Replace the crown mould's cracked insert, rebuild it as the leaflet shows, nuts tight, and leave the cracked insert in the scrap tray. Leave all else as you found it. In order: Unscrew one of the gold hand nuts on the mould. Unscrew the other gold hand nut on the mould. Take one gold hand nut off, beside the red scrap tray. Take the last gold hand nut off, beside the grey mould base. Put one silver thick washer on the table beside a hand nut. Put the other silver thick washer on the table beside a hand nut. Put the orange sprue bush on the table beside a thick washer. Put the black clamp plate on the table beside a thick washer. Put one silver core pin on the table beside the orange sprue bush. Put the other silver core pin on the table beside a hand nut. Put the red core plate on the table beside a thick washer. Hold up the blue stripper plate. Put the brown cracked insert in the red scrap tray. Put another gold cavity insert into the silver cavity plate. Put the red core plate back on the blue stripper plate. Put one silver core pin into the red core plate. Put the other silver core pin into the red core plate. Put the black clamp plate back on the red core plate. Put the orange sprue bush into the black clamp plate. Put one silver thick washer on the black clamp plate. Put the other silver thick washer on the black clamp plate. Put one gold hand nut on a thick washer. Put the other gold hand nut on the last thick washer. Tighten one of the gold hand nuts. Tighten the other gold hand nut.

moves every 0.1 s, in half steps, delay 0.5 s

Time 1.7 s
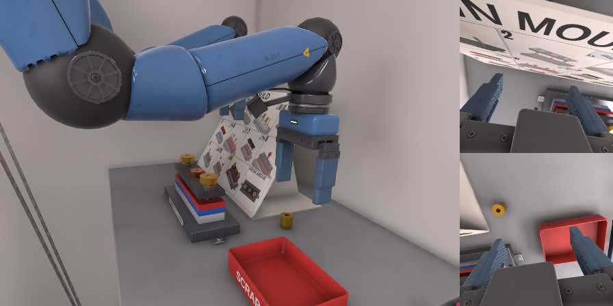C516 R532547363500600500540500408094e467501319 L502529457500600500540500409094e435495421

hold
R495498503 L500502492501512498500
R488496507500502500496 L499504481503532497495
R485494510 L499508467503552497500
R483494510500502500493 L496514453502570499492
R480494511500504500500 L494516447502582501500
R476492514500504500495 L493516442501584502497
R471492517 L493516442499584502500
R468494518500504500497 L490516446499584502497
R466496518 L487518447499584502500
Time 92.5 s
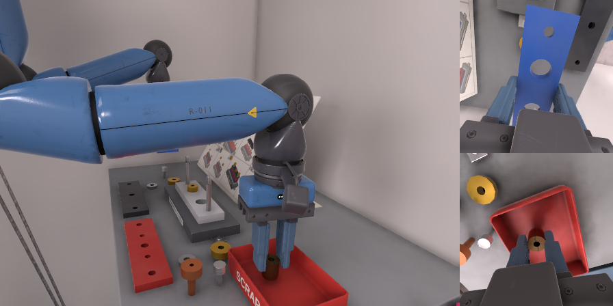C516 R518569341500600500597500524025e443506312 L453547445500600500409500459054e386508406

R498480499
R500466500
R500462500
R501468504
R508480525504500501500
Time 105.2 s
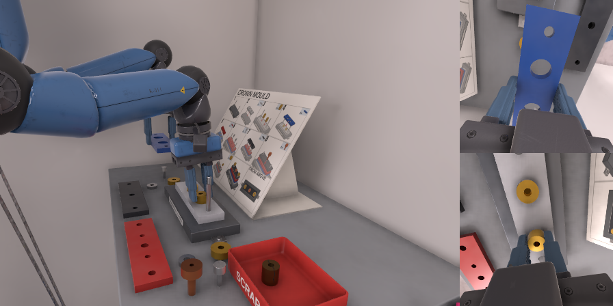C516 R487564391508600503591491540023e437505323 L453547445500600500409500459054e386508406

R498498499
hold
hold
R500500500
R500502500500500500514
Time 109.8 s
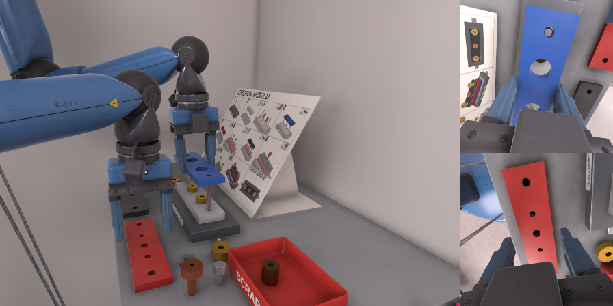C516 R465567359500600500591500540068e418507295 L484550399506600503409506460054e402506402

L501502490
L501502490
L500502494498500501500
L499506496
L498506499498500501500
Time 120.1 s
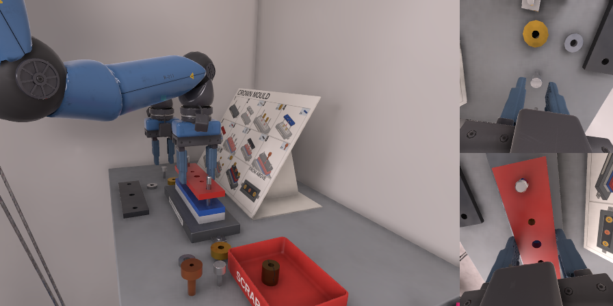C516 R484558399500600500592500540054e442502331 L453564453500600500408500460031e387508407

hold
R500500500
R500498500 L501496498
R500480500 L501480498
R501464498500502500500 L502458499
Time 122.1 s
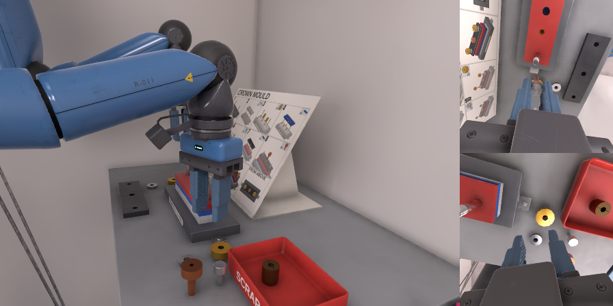C516 R494556356500600501570501429031e431508309 L473539420504600502409505460016e395507406

L500538500
R498500501 L499522502
hold
hold
hold
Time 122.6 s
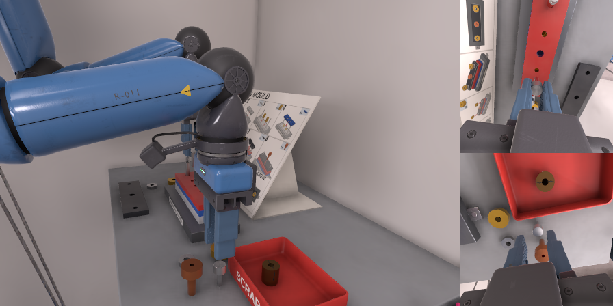C516 R499560339500600500540500408031e427508305 L480545407500600500409500460016e403505404

L498502499
hold
L498506501
L500508500
L500508500
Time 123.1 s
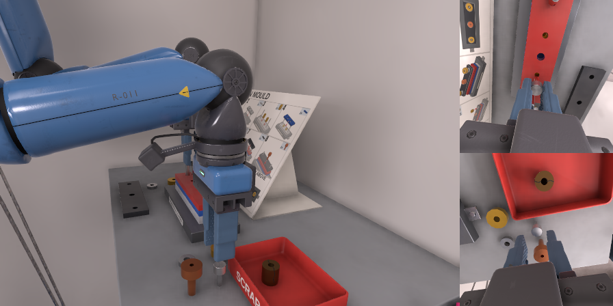C516 R498561339500600500540500408031e426508305 L480549407500600500409500460016e402506404

L500508500
L500510500
L500510500
L498510499
L498510499
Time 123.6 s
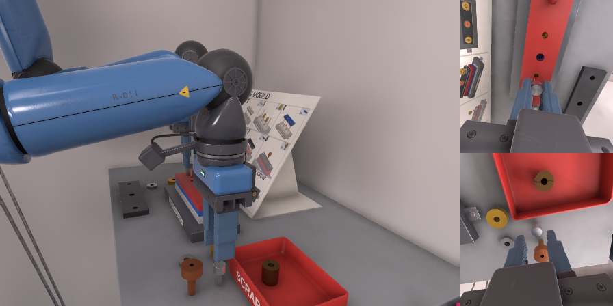C516 R498561339500600500540500408031e426508305 L480551407500600500409500460016e401506404

L500508500
L500508500
L500510500
L500510500
L500510500
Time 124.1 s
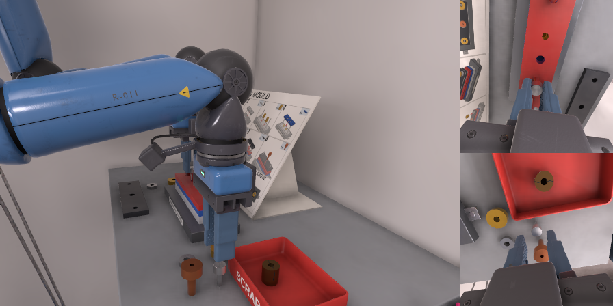C516 R498561339500600500540500408031e426508305 L480554407500600500409500460016e401506404

L500510500
L500508500
L500508500
L498508499
hold
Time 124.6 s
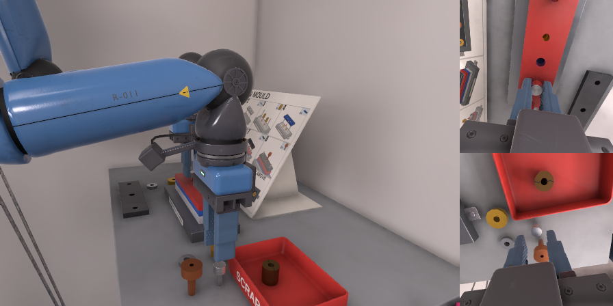C516 R498561339500600500540500408031e426508305 L480557407500600500409500460016e401506404

hold
hold
hold
R502514501
R502530499
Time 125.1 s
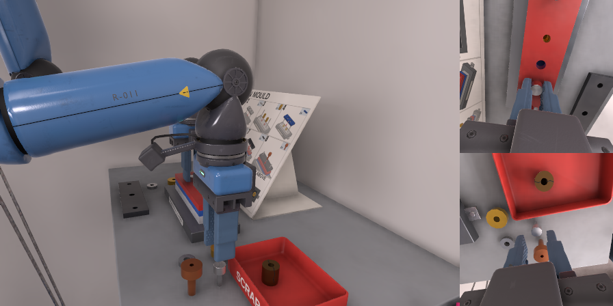C516 R498561339500600500540500408031e426508305 L480559407500600500409500460016e400506404

R501536498
R498532499502500501476 L500500500500500500516
R500518500
R500506500
hold
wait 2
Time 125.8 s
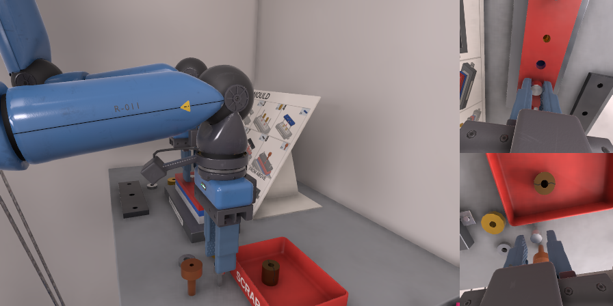C516 R499566339500600500540500408031e427508305 L480559407500600500409500460016e400506404

R500496500 L500496500
R499480502 L500480500
R499458504 L498460499
R497434510 L494450500
R495416517500498500500 L485452502500500500508
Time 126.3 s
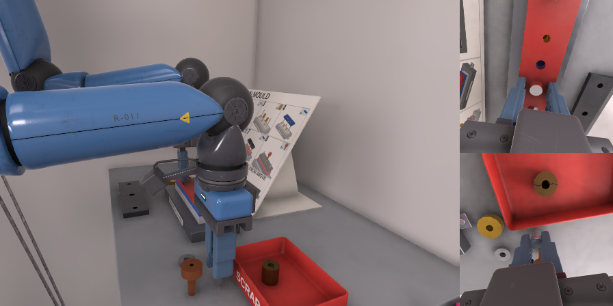C516 R499569339500600500540500408016e426508305 L480559407500600500409500460032e400506404

R492414531500490500500 L461460506
R490424545500478500500 L433472509499500502519
R488442555501454498500 L414484513
R488456563502432494500 L405496516500502500531
R486470571502422494500 L401506515
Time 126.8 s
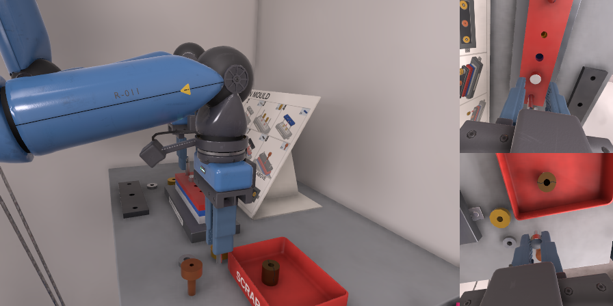C516 R498557341500600501540500408016e427508305 L479550407500600500409500460032e400506404

R484480576503420495500 L405514514500500500509
R481492582501420498500 L425530511
R481498588498422501500 L444548508
R482502584495422503500 L467566506
R484504576495422503500 L487576503
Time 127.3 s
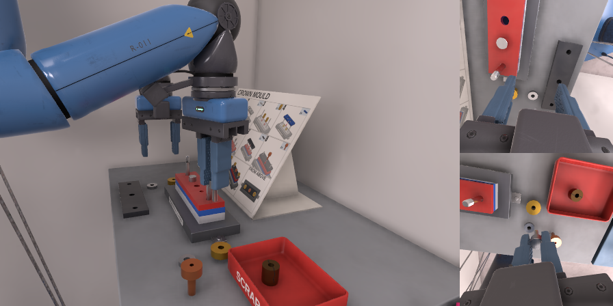C516 R495540355503600501574499433016e432507309 L458545411500600500408500460064e384508404

R484508568497428503500 L496566501
R487514559499438502500 L498546499
R490524545500464500500 L498522499
R492532531
R496534515
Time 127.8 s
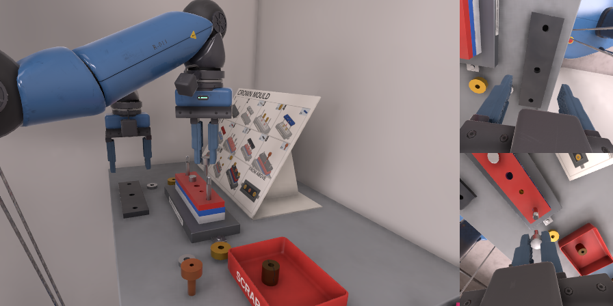C516 R490539380501600500599499512016e440505322 L442560413500600500408500460068e363506400

R499534504502500501500
R500522500
hold
hold
hold
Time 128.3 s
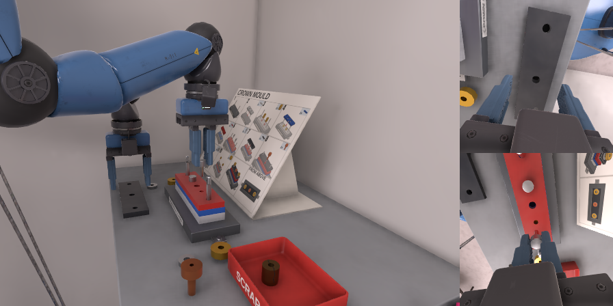C516 R487545392500600500592500540016e442503328 L442567413500600500408500460068e363506400

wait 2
R498502499
R498504499
R499506498
R501508498
R500510500
